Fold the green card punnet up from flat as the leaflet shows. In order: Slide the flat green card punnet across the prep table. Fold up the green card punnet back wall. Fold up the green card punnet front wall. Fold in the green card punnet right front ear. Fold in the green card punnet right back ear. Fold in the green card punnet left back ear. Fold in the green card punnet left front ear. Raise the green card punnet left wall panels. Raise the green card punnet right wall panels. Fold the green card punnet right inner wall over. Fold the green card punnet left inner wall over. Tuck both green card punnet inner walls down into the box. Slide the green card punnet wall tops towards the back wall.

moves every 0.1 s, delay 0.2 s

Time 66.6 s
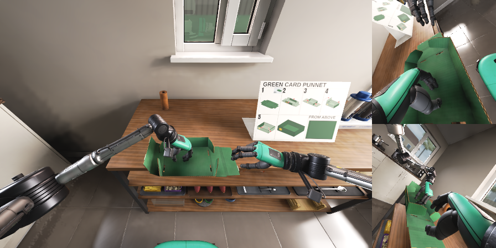C541 R553604317438574525431433528043t515518625i524576626m506576625r490540566l479539559e627542237 L492619330481598494407480470027t515475624i523434624m506432625r490460566l478461560e413575278 E500535

R512538501500494500500
R503532502499496499500 Li501491503m500495502
R491521503499498498500 Li501490503m500494502
R483511503499498496500 Li501489503m500493502
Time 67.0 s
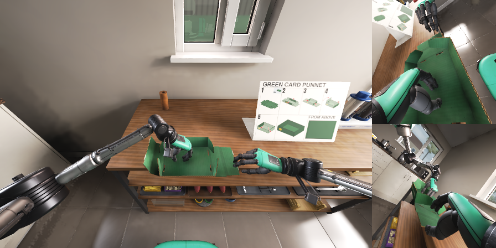C541 R557618317436574520429433523043t515518625i524576626m506576625r490540566l479539559e625550241 L492620331482598494406481470026t515475624i523435624m506433624r490460566l478461560e412575278 E500535

R479504504499498495500e498501509 Li501488503
R478502504498498493500 Li502487502m501493502
R482501503497498490500 Li502487502
R485500502496497486500 Li502486502
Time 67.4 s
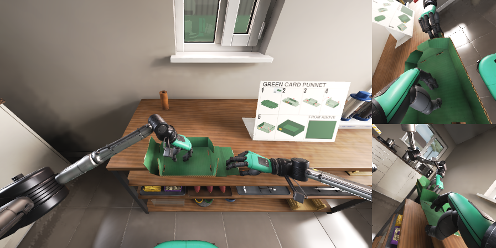C541 R550621318441579517424439522043t515517625i524576626m506576625r490540566l479539559e624552245 L492619331482598494406481470027t515475624i523435625m506431625r490460566l478461560e412575278 E500535

R489499502495497483500 Li501485502
R490499502495498482500t500501500i500497500m500497500
R492498501496499481500t501504500m500498500 Li501484502
R493497501496499481500t501517497i499492498m500493498r500500498l500500498 Li501483502m500494503
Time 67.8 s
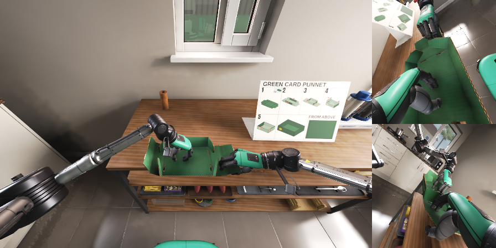C541 R545622318460591510412459522044t515516624i524575626m506576625r490540566l479539559e624549248 L492619331482598494406481470028t515475624i524434625m506431625r490460566l478461560e412575278 E500535

R494497502495499481500t503531492i498487497m500488496r500500497
R494497502495499481500t503533490i498486496m500485495l501500497 Li502482502
R495497502495499480500t502518494i499492498m500492497r500500497
R496498502495499480500t501515495i499489498m499493499r500500497l501501498 Li502482502
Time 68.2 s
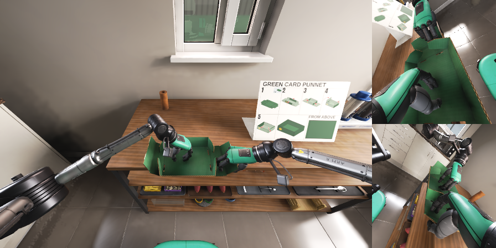C541 R544620318482598505404481522017t516535621i523567624m506567622r490540564l478539558e623546252 L492619331482598495406481470028t515475624i523433625m506431625r490460566l478461560e412575278 E500535

R496500503495499480500l501501498 Li502481502
R495500503495499479500t501516495i499488498m500496500r500500497l500500498
R495500503495499479500t501514496m500498501l500500498 Li502480502
R495501503496499479500t501515495r500501497l500500498
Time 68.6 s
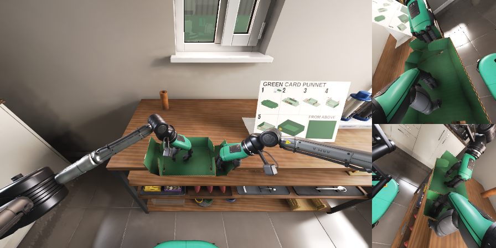C541 R543618318512599497403513521010t516535622i522563623m505557621r490540560l479540555e619544263 L492619331482598495406481470029t515475624i523433625m506430625r490460566l478461560e412575278 E500535

R494500503496499480500t502525489i500491498m500494498l500501498 Li502480502
R493499503496500481500t502526488i500493498m500494497 Li502479502
R494498503497500488500t503528487i499493498m500491497r499501498l500501499
R496498503t503529486i499494498m499490496l500501499 Li503478502
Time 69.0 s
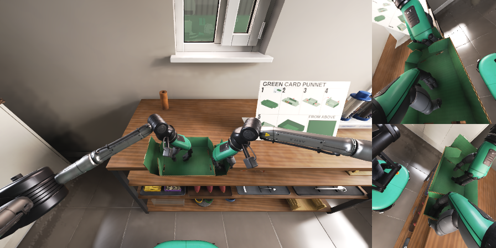C541 R542617318536593493409537519002t517537622i522551621m506556621r490541558l479540552e613543271 L492619331481598495406481470029t515475624i523433625m506430625r490460566l478461560e412575278 E500535

R497498502499500501500r499501498
R498497502499500502500m500491496
R498497503499500502500m500491496
R498498502e500496500 Li503478502m500496503
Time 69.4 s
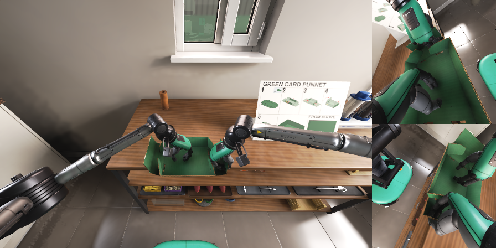C541 R541616318542591492411542518000t516537622i522549621m505555622r489543556l478542551e610543275 L492619331482598495406481470029t515475624i524432625m506430625r490460566l478461560e412575278 E500535

R498499502500501501500 Li503478501
hold
Li503478501m500496502
hold
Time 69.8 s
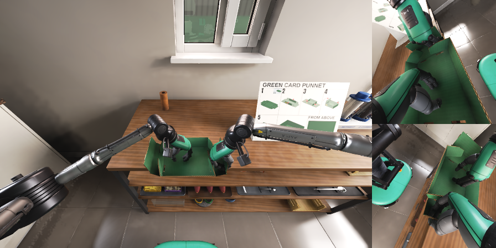C541 R541616318540591492411541518000t516537622i522549621m506555622r489544556l478542551e610542275 L492619331482598495406481470030t515475624i524430625m506430626r490460566l478461560e412575278 E500535

R498499503
R495494503
R491488502 Lm500496501
R488486502 Li502480501
R487487502499501501500t502522491i499497499m500493497
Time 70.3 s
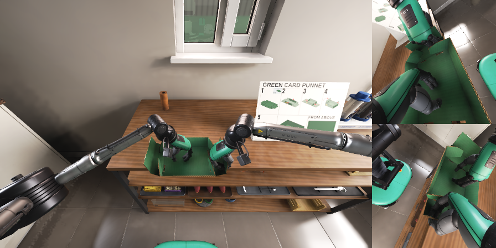C541 R540615318541591492411541518000t516537622i522549621m506554622r489544556l478542551e610542276 L492619331482598495406481470030t515475624i524430626m506430626r490460566l478461560e412575278 E500535

R489489503500501505500t501508498i500499500m500498499
R490492503502501510500t500499500i500501500m500501500r500500501 Lm500497501
R492494504503501515500t500499500r499500500
R495495504503502518500t500501499i500500499m500501500r500500499
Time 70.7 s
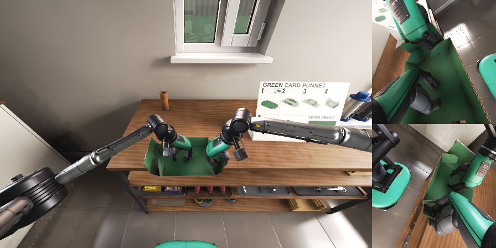C541 R535609318536593493409537519001t516536623i522550622m506554622r489543556l478542551e610541276 L492619331482598495406481470031t515475624i524430625m506430626r490460566l478461560e412575278 E500535

R502492506503502518500t500503499m500501500r500500499 Li502481501
R510488508503503517500t500502498i500504500m500504500
R518484510503503517500t499494499i501514503m500512502r500498503l501498502
R524482509503503518500t499485500i501520504m500516503r500499504l501497503
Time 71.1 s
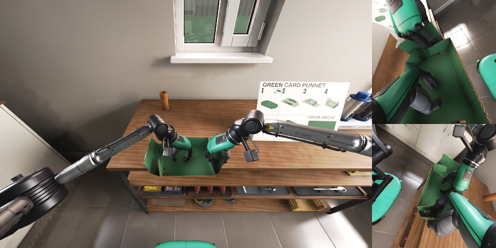C541 R533606320513599498403513522006t516532623i522550621m506556622r489543556l478542551e617542266 L492619331482598494406481470030t515475624i524430625m506430626r490460566l478461560e412575278 E500535

R526482507504503518500t499484501i501517503m500513502r500499505l500498505 Lm500498500
R526485506504503518500t499490501i501510502m501508502r500499502
R528493506504503518500t500498501i501505501r500500502l501500502
R531502507504502518500t500502501r500500502l501500502 Li502482502
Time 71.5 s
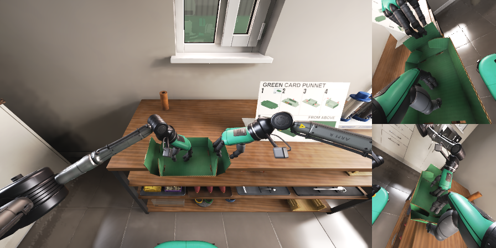C541 R542598323487599504405486527038t515518623i523570625m506572624r490542561l478539555e624540252 L492619331482598494406481470030t515475624i524430625m506430625r490460566l478461560e412575278 E500535

R533510507505502518500
R534517508505502518500t500502500r500500502l500500502
R528527508504502514500r500500502 Lm500499501
R519534508502501509500l500500502 Lm500500501
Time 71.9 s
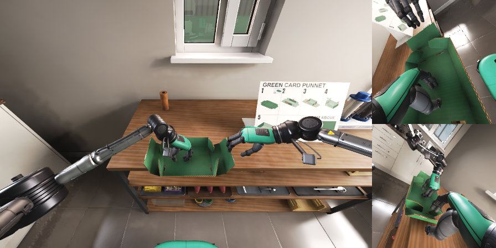C541 R554598326463592513412461528040t515518625i524574625m507574626r490542563l479539558e627540243 L492619331482598494406481470031t515475624i524430625m506429625r490460566l478461560e412575278 E500535

R502529507501499505500r500499501
R487519505501498503500
R477505503501496503500r500499501
R473494502500495503500 Lm500501500
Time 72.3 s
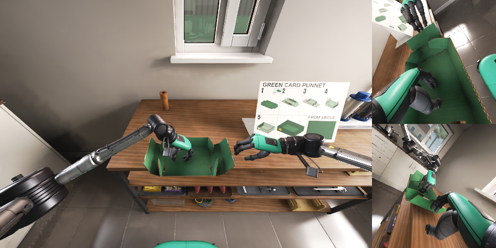C541 R560609328452586516418450527039t515519624i524574625m507574626r490542565l478539559e625544246 L492619331482598494406481470030t515475624i524431625m506430626r490460566l478461560e412575278 E500535

R473487502500494503500
R473486502501494502500m500501500e496500512
R473488503501494501500
R473491503500493501500
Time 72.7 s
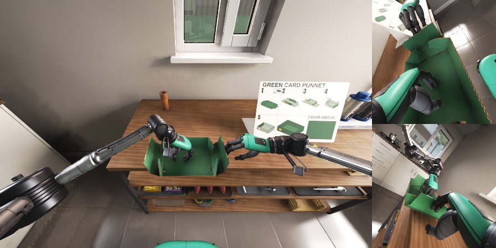C541 R548607328447584513419445520039t515519624i524574625m507573625r490541566l478539560e623547251 L492619331482598494406481470030t515475624i524431625m506430626r490460566l478461560e412575278 E500535

R475495502499495500500i500502500
R476499502499497499500
R479503501499499498500i500503500
R482507501500500498500i500504501
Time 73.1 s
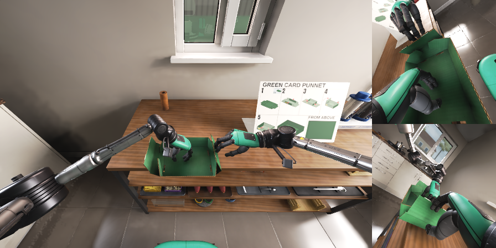C541 R538603329445583509418445514039t515519624i524572625m507575626r490541566l478539560e621549256 L492619331482598494406481470030t515475624i524431625m506431626r490460566l478461560e412575278 E500535

R488510501500500497500
R492513501499500497500
R497514502499500497500
R501514502
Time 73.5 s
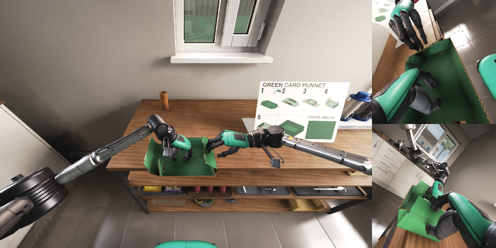C541 R530606329449585508416448513041t515519624i523577626m507575626r490541566l478539560e619550260 L492619331482598494406481470030t515475624i524431625m506431626r490460566l478461560e412575278 E500535

R504513502500500498500i500496499
R506513502i500496499m499496499
R507513502i500496499m499494499 Li503482501
R508513502i500495500m499491499
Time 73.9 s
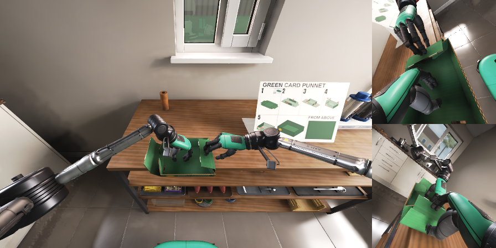C541 R530609329450586508415449513044t515519624i524578626m507579626r490541566l478539560e618551261 L492619331482598494406481470030t515475624i524430626m506431626r490460566l478461560e413575278 E500535

Ri500494500m499490499
Ri500493499m499488498
R503508502i500493499m499487498
Ri500493499m499487498
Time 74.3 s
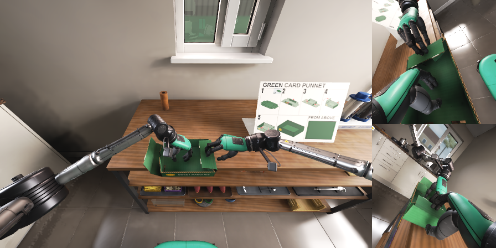C541 R532611329450586508415449512045t515519624i524578626m507581626r490541566l478539560e618552260 L492620331482598495406481470030t515475624i524430625m506431626r490460566l478461560e413575278 E500535

Rm499487498 Li502483502
Ri500494500
Rm499487498
hold
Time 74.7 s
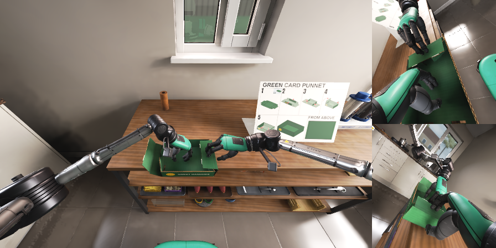C541 R532611329449586508415449512042t515519624i524574625m506577626r490541566l478539560e618552260 L492620331482598495406481470030t515475624i524430625m506431626r490460566l478461560e413575278 E500535

Li502483502
Ri500498499m500489497
L498510499i502484502
L498501499499499503500
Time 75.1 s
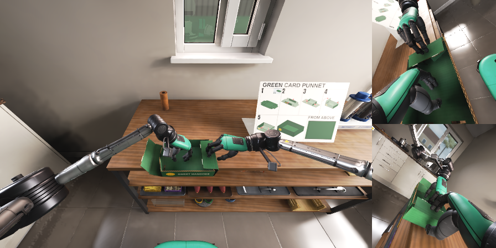C541 R532611329449586508415449512039t515519624i524572625m506575626r490541566l478539560e618552261 L492619331482598495406481470030t515475624i524430625m506431626r490460566l478461560e413575279 E500535

Ri501500500m500489498 L498491498499498502500t500499500i501494501m500501500
Ri500500501 L498480498500498500500i501498500
Ri500501501 L496468499501499498500i499509499
L492458499502499495500i499508499
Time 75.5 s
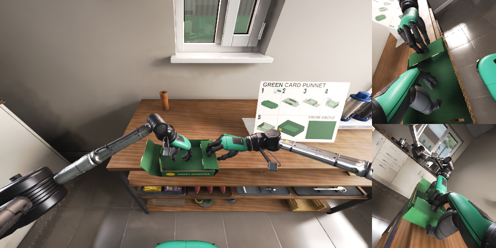C541 R532611328449586508415449512039t515519624i524572624m507574625r490541566l478539560e618552260 L491618330481598493407480469035t515475624i525420627m506431626r490460566l478461560e412574278 E500535

Ri500501500m499489498 L487454499502500492500i499506499e479486496
L479460498503500489500i500504499
Ri500501500 L469470497504499487500
Ri499501500 L457484496504498485500
